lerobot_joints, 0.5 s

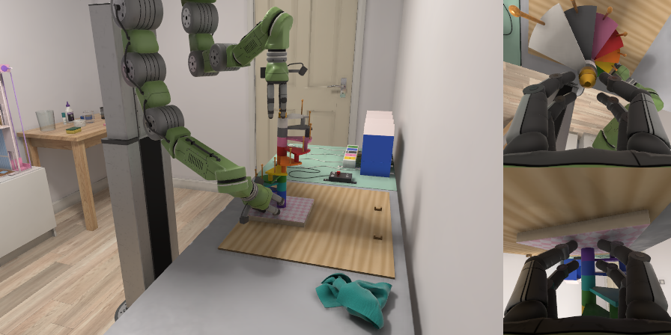R joints 23 1 15 59 85 -105 -164, 467 -146 830, 20 76 -61, -97 26 0, 28, tips 18 -21 146, 18 23 146, -18 22 146, -18 -22 146. L joints -36 6 80 28 64 -153 -151, 467 -86 1121, 0 1 -100, 32 -95 -1, 35, tips 18 25 147, 18 -26 147, -18 -25 147, -18 25 147. Torso joints 836. Base. Camera 762 -1156 1310, -32 89 -31, 94 33 -1
{"right_j1.pos": 22.7, "right_j2.pos": 0.6, "right_j3.pos": 14.5, "right_j4.pos": 59.2, "right_j5.pos": 84.6, "right_j6.pos": -104.6, "right_j7.pos": -163.9, "right_grip.pos": 22, "right_thumb_x.pos": 18.0, "right_thumb_y.pos": -21.0, "right_thumb_z.pos": 146.0, "right_index_x.pos": 18.4, "right_index_y.pos": 22.8, "right_index_z.pos": 145.6, "right_middle_x.pos": -18.4, "right_middle_y.pos": 21.7, "right_middle_z.pos": 146.2, "right_ring_x.pos": -18.4, "right_ring_y.pos": -21.6, "right_ring_z.pos": 146.0, "left_j1.pos": -36.4, "left_j2.pos": 6.1, "left_j3.pos": 80.2, "left_j4.pos": 28.0, "left_j5.pos": 63.7, "left_j6.pos": -152.7, "left_j7.pos": -151.3, "left_grip.pos": 27, "left_thumb_x.pos": 18.4, "left_thumb_y.pos": 25.0, "left_thumb_z.pos": 147.0, "left_index_x.pos": 18.4, "left_index_y.pos": -25.6, "left_index_z.pos": 146.8, "left_middle_x.pos": -18.4, "left_middle_y.pos": -25.0, "left_middle_z.pos": 147.0, "left_ring_x.pos": -18.4, "left_ring_y.pos": 24.5, "left_ring_z.pos": 147.0, "t1.pos": 835.8, "forward.pos": 0.0, "left.pos": 0.0, "turn_left.pos": 0.0}

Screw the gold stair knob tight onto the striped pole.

{"right_j1.pos": 22.5, "right_j2.pos": 1.2, "right_j3.pos": 13.6, "right_j4.pos": 58.4, "right_j5.pos": 84.0, "right_j6.pos": -103.4, "right_j7.pos": -165.6, "right_grip.pos": 22, "right_thumb_x.pos": 18.2, "right_thumb_y.pos": -22.2, "right_thumb_z.pos": 146.4, "right_index_x.pos": 18.4, "right_index_y.pos": 22.3, "right_index_z.pos": 146.5, "right_middle_x.pos": -18.4, "right_middle_y.pos": 21.8, "right_middle_z.pos": 146.1, "right_ring_x.pos": -18.4, "right_ring_y.pos": -21.7, "right_ring_z.pos": 146.0, "left_j1.pos": -36.4, "left_j2.pos": 12.4, "left_j3.pos": 82.5, "left_j4.pos": 13.9, "left_j5.pos": 54.3, "left_j6.pos": -140.7, "left_j7.pos": -98.3, "left_grip.pos": 27, "left_thumb_x.pos": 18.4, "left_thumb_y.pos": 24.8, "left_thumb_z.pos": 147.0, "left_index_x.pos": 18.4, "left_index_y.pos": -25.2, "left_index_z.pos": 146.9, "left_middle_x.pos": -18.4, "left_middle_y.pos": -25.2, "left_middle_z.pos": 147.0, "left_ring_x.pos": -18.4, "left_ring_y.pos": 24.3, "left_ring_z.pos": 147.1, "t1.pos": 835.9, "forward.pos": 0.0, "left.pos": -0.1, "turn_left.pos": 0.0}
